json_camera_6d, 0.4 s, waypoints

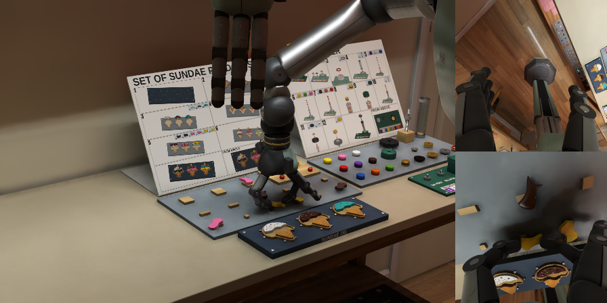R 114 125 1765, 2 94 35, 88 -18 45, 28, tips 0 -24 129, 23 99 132, 0 21 130, -23 99 133. L 15 -93 965, -3 93 36, 4 -35 93, 126, tips 0 76 145, 23 -74 147, 0 -74 147, -23 -74 147. Base. Camera 765, 4 -93 -36
{"right": {"position": [0.114, 0.125, 1.765], "rotation": [-0.483, -0.297, 0.823, 0.875, -0.182, 0.448], "gripper": 0.028, "thumb": [0.000, -0.024, 0.129], "index": [0.023, 0.099, 0.132], "middle": [0.000, 0.021, 0.130], "ring": [-0.023, 0.099, 0.133]}, "left": {"position": [0.015, -0.093, 0.965], "rotation": [-0.999, -0.045, 0.026, 0.040, -0.355, 0.934], "gripper": 0.126, "thumb": [0.000, 0.076, 0.145], "index": [0.023, -0.074, 0.147], "middle": [0.000, -0.074, 0.147], "ring": [-0.023, -0.074, 0.147]}, "base": [0.000, 0.000, 0.000]}

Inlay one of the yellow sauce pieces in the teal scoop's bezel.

{"right": {"position": [0.115, 0.107, 1.758], "rotation": [-0.483, -0.306, 0.820, 0.875, -0.188, 0.446], "gripper": 0.025, "thumb": [0.000, -0.025, 0.129], "index": [0.023, 0.100, 0.132], "middle": [0.000, 0.019, 0.130], "ring": [-0.023, 0.098, 0.133]}, "left": {"position": [0.015, -0.093, 0.965], "rotation": [-0.999, -0.045, 0.026, 0.040, -0.355, 0.934], "gripper": 0.126, "thumb": [0.000, 0.076, 0.145], "index": [0.023, -0.074, 0.147], "middle": [0.000, -0.074, 0.147], "ring": [-0.023, -0.074, 0.147]}, "base": [0.000, 0.000, 0.000]}
